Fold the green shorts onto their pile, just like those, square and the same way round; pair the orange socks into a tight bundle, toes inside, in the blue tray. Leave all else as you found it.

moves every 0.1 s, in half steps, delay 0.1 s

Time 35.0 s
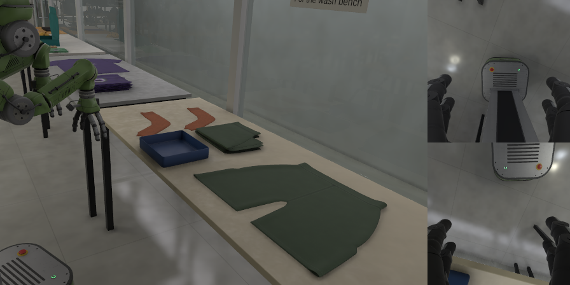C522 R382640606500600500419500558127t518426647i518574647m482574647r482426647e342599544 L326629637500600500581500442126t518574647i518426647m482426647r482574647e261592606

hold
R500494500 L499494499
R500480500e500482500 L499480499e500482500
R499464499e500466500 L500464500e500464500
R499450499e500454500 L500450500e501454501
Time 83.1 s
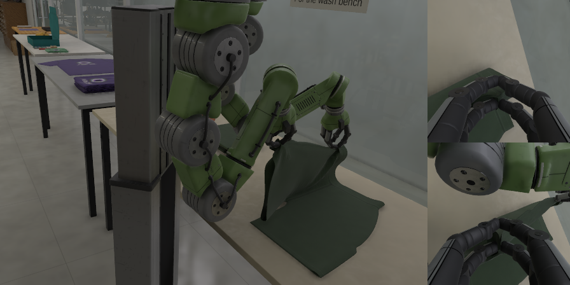C522 R553596503516578561589462525000t518496646i518505647m482508645r482492645e505607434 L620621565527590533592465520000t518504647i518495647m482492645r482507644e535597531

B498502500
B496504500
B495505500
B494505500
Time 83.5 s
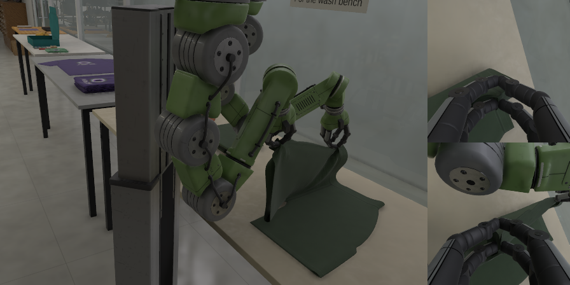C522 R553596503516578561589462525000t518496646i518505647m482508645r482492645e504607436 L619621566527590533592465520000t518504647i518495647m482492645r482507644e534597532

B496504500
hold
hold
hold
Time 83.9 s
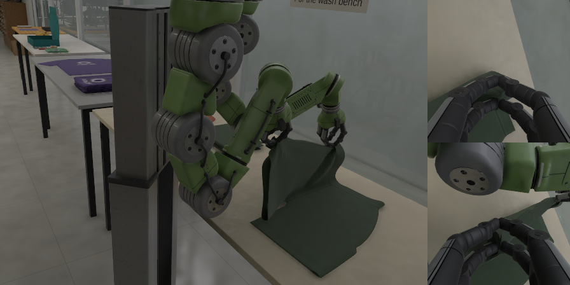C522 R550596506516578561589461526000t518496646i518505647m482508645r482492645e503607437 L617621569527590533592465520000t518504647i518495647m482492645r482507644e533597534

hold
hold
hold
hold
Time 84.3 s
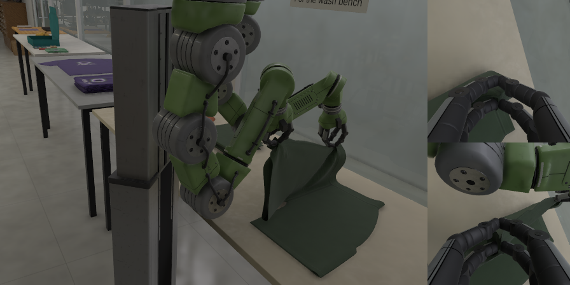C522 R551596505516578561589462525000t518496646i518505647m482508645r482492645e503607437 L618621568527590533592465520000t518504647i518495647m482492645r482507644e533597533

hold
hold
hold
hold
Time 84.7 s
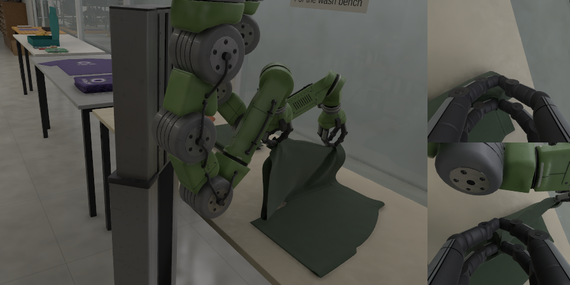C522 R551596506516578561589462525000t518496646i518505647m482508645r482492645e503607437 L618621568527590533592465520000t518504647i518495647m482492645r482507644e533597534

hold
hold
hold
hold
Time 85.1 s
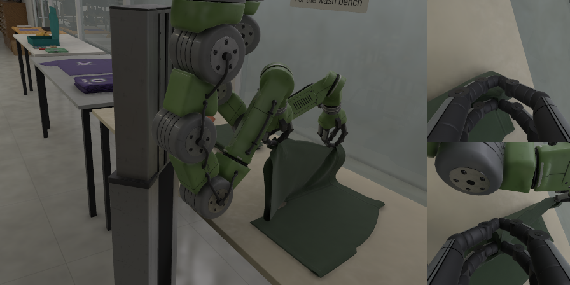C522 R551596506516578561589462525000t518496646i518505647m482508645r482492645e503607437 L618621568527590533592465520000t518504647i518495647m482492645r482507644e533597534

hold
hold
hold
hold
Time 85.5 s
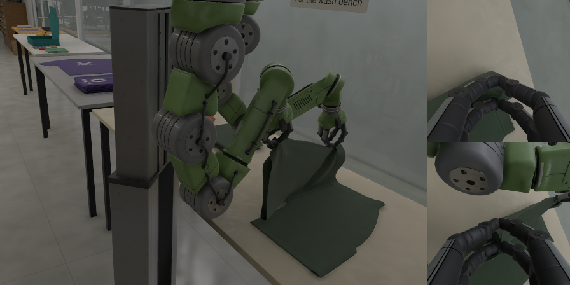C522 R551596506516578561589462525000t518496646i518505647m482508645r482492645e503607437 L618621568527590533592465520000t518504647i518495647m482492645r482507644e533597534

hold
hold
R496496498 L498498498
R496492498502502496500
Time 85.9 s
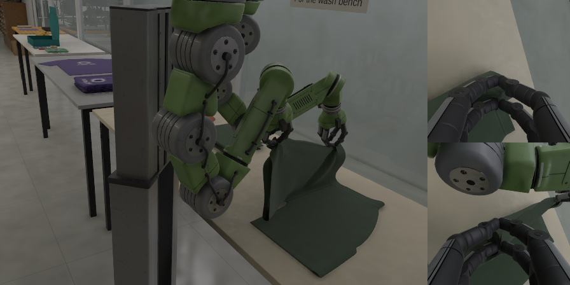C522 R551596506516578561589462525000t518496646i518505647m482508645r482492645e503607437 L618621568527590533592465520000t518504647i518495647m482492645r482507644e533597534

R494488498504504496500 L500498496
R492486498504504496500
R492484498502504494500e494496494 L500496496
R492484498502504494500e492494492
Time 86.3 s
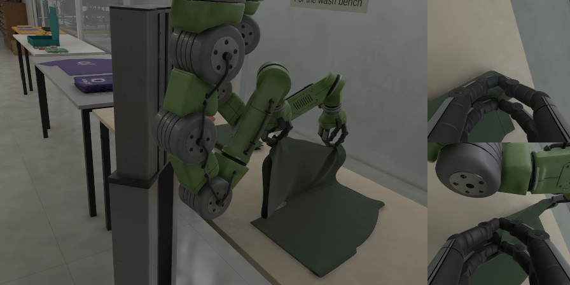C522 R551594506519576562588459523000t518496646i518505647m482508645r482492645e502607437 L618621568527590533592465520000t518504647i518495647m482492645r482507644e533597533

R492482498504504494500e489492491 L502498498e500500500
R492484498504504494500e490498493 L502500498e504506500
R492484498504504494500e492496492 L500498496e504506500
R492484498504504494500e496500496 Le502500500
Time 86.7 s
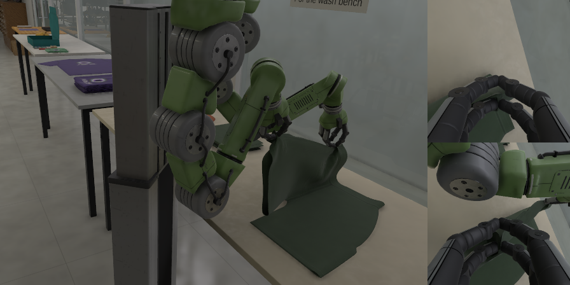C522 R550591506524574563587455520000t518496646i518505647m482508645r482493645e500606436 L619621567527590533592465520000t518504647i518495647m482492645r482507644e533597533

R494486496 L502498498
R494490496502502496500e494496494 Le502502500
R494492496
hold
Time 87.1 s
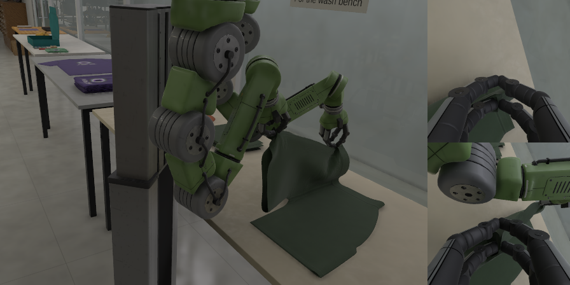C522 R549588506528572564586451517000t518496646i518505647m482508645r482493645e499606435 L619620566527590533592465520000t518504647i518495647m482492645r482507644e534597533

hold
R496498498
hold
hold
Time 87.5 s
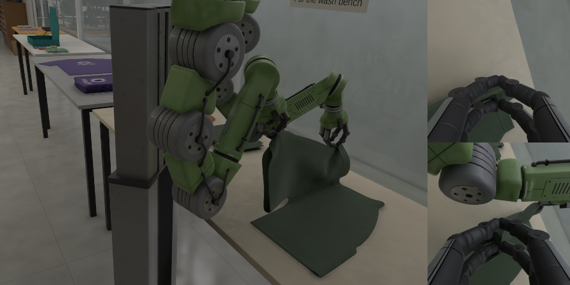C522 R549588506528571564585451517000t518496646i518505647m482508645r482493645e499605434 L619620566527590533592465520000t518504647i518495647m482492645r482507644e534597533

hold
hold
hold
hold
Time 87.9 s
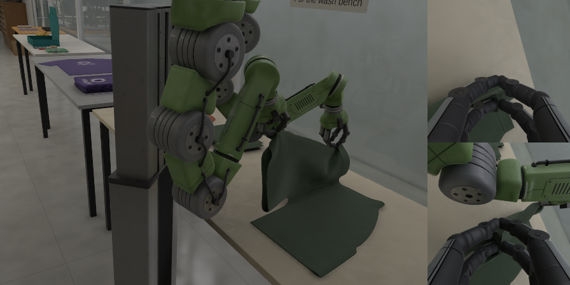C522 R549588506528571564585451517000t518496646i518505647m482508645r482493645e499605434 L619620566527590533592465520000t518504647i518495647m482492645r482507644e534597533

hold
hold
R496504496498500502500 L500500498
R498512496494498504500 L502502496502500500500
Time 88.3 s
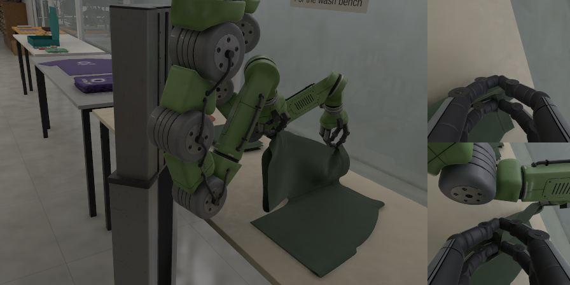C522 R549588506528571564585451517000t518496646i518505647m482508645r482493645e499605434 L619620566527590533592465520000t518504647i518495647m482492645r482507644e534597533

R498516496492496506500 L504502494
R500518496494496506500 L504502494502500500500
R500520496494494506500 L504504494504500502500
R502522494492494506500 L506504492
